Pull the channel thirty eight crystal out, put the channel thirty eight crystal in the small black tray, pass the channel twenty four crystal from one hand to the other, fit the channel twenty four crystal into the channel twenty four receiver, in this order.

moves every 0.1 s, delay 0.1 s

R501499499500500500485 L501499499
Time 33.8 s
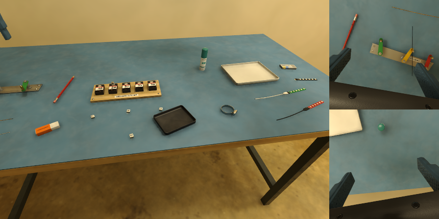C543 R539526439500600500403500475110e623491345 L375549370500600500403500475110e320513258

R497501496500502500500
R491503493499504501500
R483507488497509502500 L500498499
R474512482496513503500
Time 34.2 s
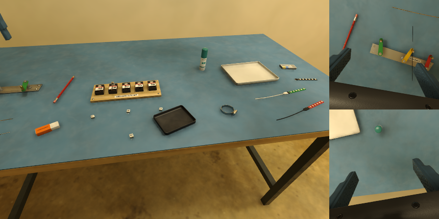C543 R536527437499600499402499480095e622491345 L375549370500600500403500475110e320514258

R468515478495516503500e488502508
R465516476495517504500e486500508
R465516476495517504500e487502509
R465516476495518504500e487503510
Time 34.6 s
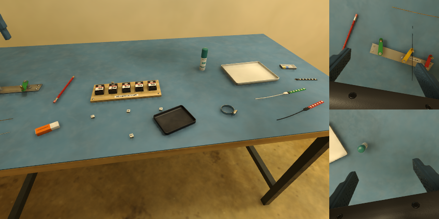C543 R522534428493599493400494505095e620491347 L375549370500600500403500475110e320513258

R466516477495517504500e486503510
R466517477494517504500e486503509
R465516477494517504500e486504510
R465516477495518504500e485503510
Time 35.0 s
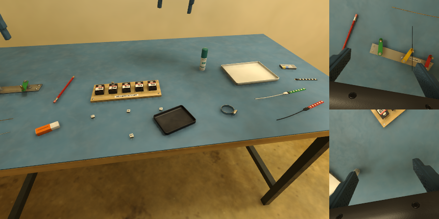C543 R506542418485598487406490532095e617491348 L375549370500600500403500475110e320514258

R466516477495517504500e486503509
R466516477495517504500e485503509
R465516478495517504500e484502509
R466516478495517504500e484502509
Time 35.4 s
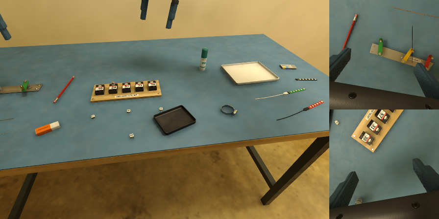C543 R490550409477596485418489556095e612490350 L375549370500600500403500475110e320514258

R466516478495518505500e483502509
R466516478495517505500e482501508
R466516478495517504500e480500509
R466515478495517504500e479499509
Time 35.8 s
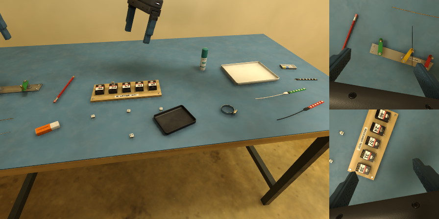C543 R474558399467593485437490577095e607489352 L375549370500600500403500475110e320513258

R466515478495517504500e477498508
R465516478495518504500e475497507
R467518480495517504500e475497507
R470522481495517504500e474498507
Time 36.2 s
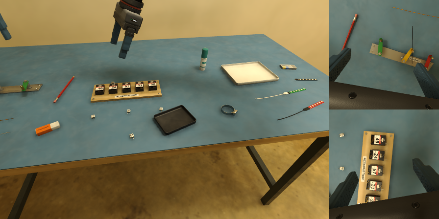C543 R459566390458590488460494592095e599486353 L375549370500600500403500475110e320513258

R479527486495516504500e478502508
R489533493496513503500e484506509
R497530497498510503500
R500522498499506502500
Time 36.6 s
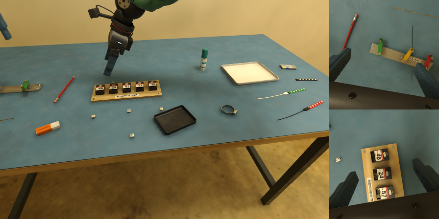C543 R450579385452587492481499598095e591484355 L376549370500600500403500475110e321513258

R501510499499503501500
hold
hold
hold
hold
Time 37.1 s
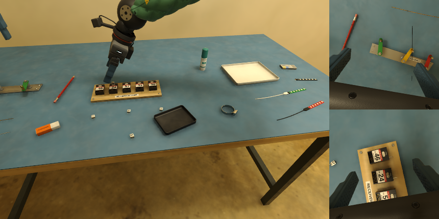C543 R450584385451587493486500599095e589485356 L376549370500600500403500475110e320513258

hold
hold
R503498499
R503497499
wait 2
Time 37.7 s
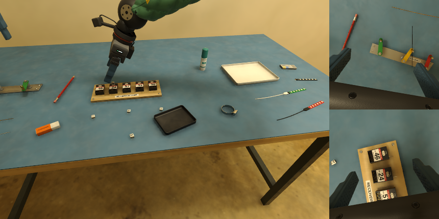C543 R451583385450587493486500599095e590485356 L376549370500600500403500475110e320513258

hold
R501504500500500500460
R502510500500501500460
R502514500500501500460
R502515500500501500460
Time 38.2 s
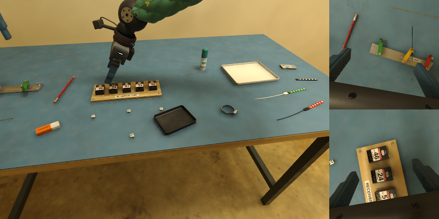C543 R451586385451587493486500599083e589486356 L376549370500600500403500475110e320513258

R502513500500501500460
R501508499501501500467
R501506499
R501505499500500500500
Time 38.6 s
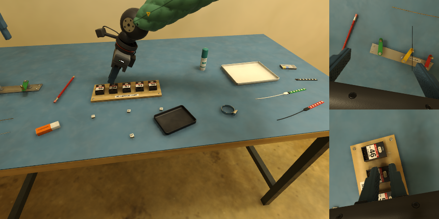C543 R451592386451587494488500599016e588487358 L376549370500600500403500475110e320513258

R502503499
hold
R501498499500500500484
hold
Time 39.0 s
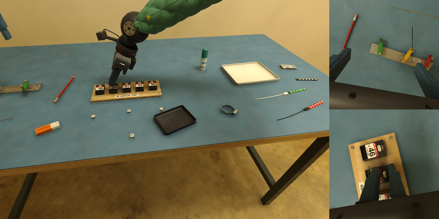C543 R451594386451587494488500599016e588488358 L376549370500600500403500475110e320513258

hold
hold
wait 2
R501495500e496504503
R501492500
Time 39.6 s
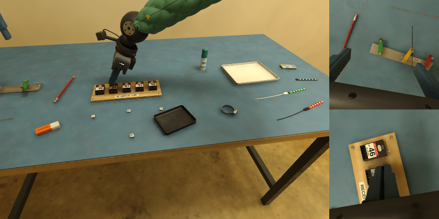C543 R451594385451587493488501599003e587488358 L376549370500600500403500475110e320513258

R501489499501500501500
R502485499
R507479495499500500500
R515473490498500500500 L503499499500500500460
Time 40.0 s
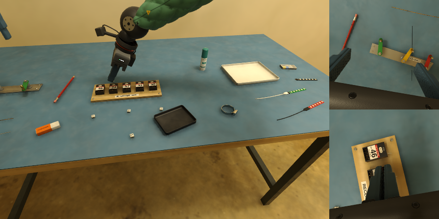C543 R451589385450587494488500599003e588486357 L376549370500600500403500475110e320513258

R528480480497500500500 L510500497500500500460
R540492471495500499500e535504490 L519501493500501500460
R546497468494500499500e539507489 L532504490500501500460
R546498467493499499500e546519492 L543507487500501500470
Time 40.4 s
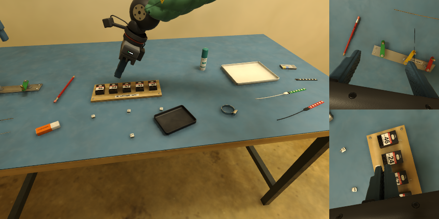C543 R462582378451587490488504599003e602483351 L380550369500600500403500476070e321513259

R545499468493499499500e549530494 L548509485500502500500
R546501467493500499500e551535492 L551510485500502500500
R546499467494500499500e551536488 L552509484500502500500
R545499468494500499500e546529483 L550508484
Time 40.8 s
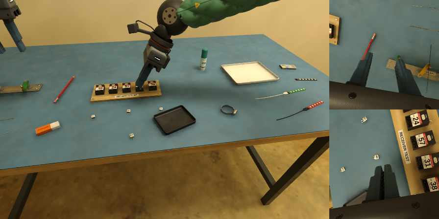C543 R482582363452586482488514598003e625493345 L400554363500600500402500478040e323511264

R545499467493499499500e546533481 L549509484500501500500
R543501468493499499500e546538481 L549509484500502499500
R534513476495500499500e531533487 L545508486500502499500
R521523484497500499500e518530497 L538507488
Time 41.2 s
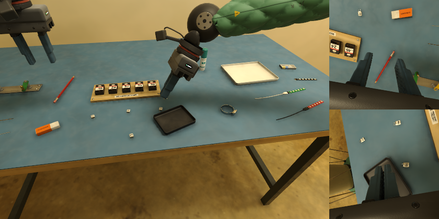C543 R501582350452584474488523597003e647507335 L421559357500600500402500480040e328508272

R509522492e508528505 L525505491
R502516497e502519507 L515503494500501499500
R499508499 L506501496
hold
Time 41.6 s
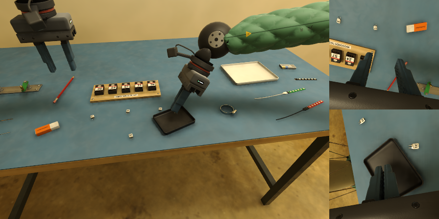C543 R507591345453584471488526596003e652517334 L433561353500600500402500482040e331506278

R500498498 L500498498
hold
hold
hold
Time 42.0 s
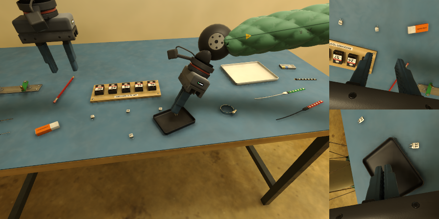C543 R507592345453584472488526596003e653518334 L434561353500600500402500482040e332506279

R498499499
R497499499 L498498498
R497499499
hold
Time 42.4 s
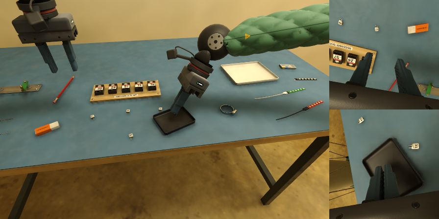C543 R507592345453584472488526596003e652518334 L434561353500600500402500482040e332506278

hold
R500499499
R500503499
R500507499
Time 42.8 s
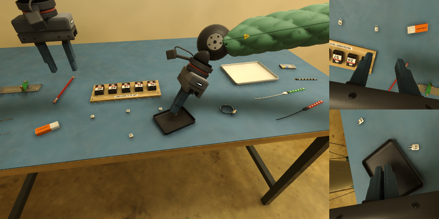C543 R506592346453584472488526596003e652518334 L434561353500600500402500482040e332506278

R500508499
R500507498
R500506498
R500504499500500500511
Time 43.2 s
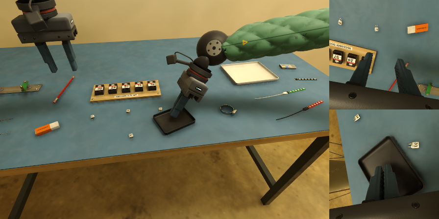C543 R506596345453584472488526596003e652519335 L434561353500600500402500482040e332506278

hold
hold
hold
hold
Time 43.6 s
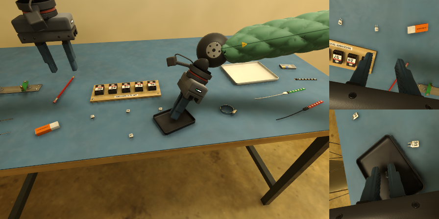C543 R507597345453584471488526596014e652520335 L434561353500600500402500482040e332506278

hold
hold
hold
hold
R500499498
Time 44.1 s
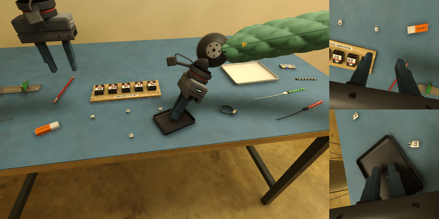C543 R507597345453584471488526596014e652520335 L434561353500600500402500482040e332506278

hold
hold
hold
hold
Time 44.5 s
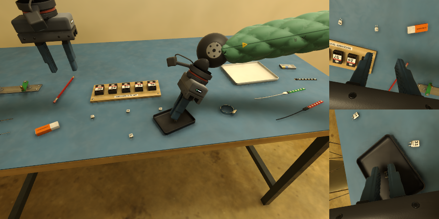C543 R507597345453584471488526596014e652520335 L434561353500600500402500482040e332506278

hold
hold
R500491499 L506502495500499500500
R499481499e499492499 L515506489500498500500
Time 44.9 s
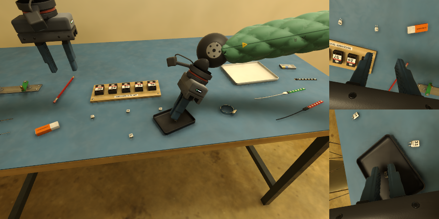C543 R507597345453584471488526596014e652520335 L434561353500600500402500481040e332506278

R498469500e497487498 L528511482500497500500
R494460503499500500516e493487501 L537516477500496500500
R484461511498500500500e482484511 L542518475500495500500
R473468519498500499500 L543519474500495500500
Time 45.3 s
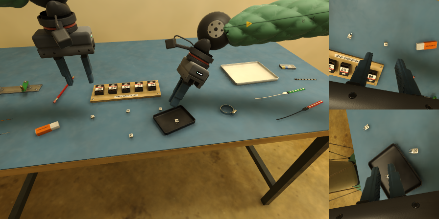C543 R505583347453583471488527596014e652515334 L448568345500600500403500476040e336504284

R464479524497500499500 L543519474500495500500e526493529
R460486526496500500500 L543520473500494499500e529493529
R460489527496500500500 L542522474500494499500e530496531
R461490527496500500500 L538525477500495499500e529502531
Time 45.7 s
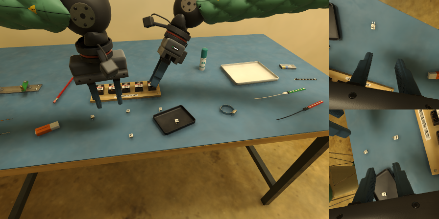C543 R489575358454582466488532594030e637508343 L467577334499600500405500468040e348499295

R459490528497500500500 L527531483500495499500e522509527
R460491527497501500500 L512535491500495499500e512516520
R459490527497501500500 L503528496
R461491526497500499500 L500517498500499500500
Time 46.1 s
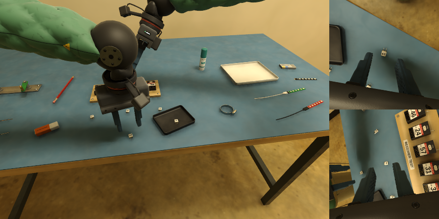C543 R472571371454580462489537592030e618505354 L477592328500600500408500461040e358501306

R466491523497500500500e458504520 L500507498500499500500
R471492519497500500500e464504516 L500501498
R480494513
R487496508
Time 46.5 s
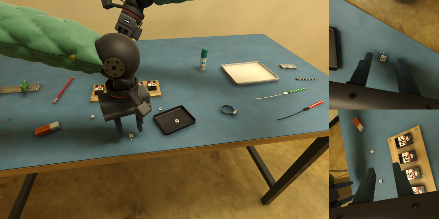C543 R458568381455579457488542590030e602505362 L477595327500600500408500460040e359503308

hold
hold
hold
hold
R499499499
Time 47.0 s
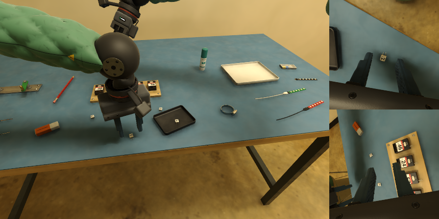C543 R456567382455579458489542590030e598505363 L477595327500600500408500460040e359503308

L501499499
hold
R500498499
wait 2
L500504498500501500482
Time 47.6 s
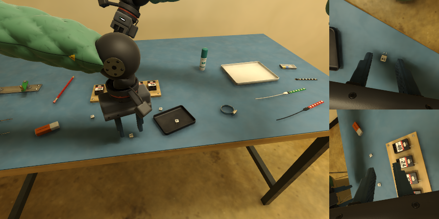C543 R456567382455579458489542590030e598505363 L477595327500600500408500460040e359503309

L500510497500503500500
L500512497
L500511497501502500500
L499508497
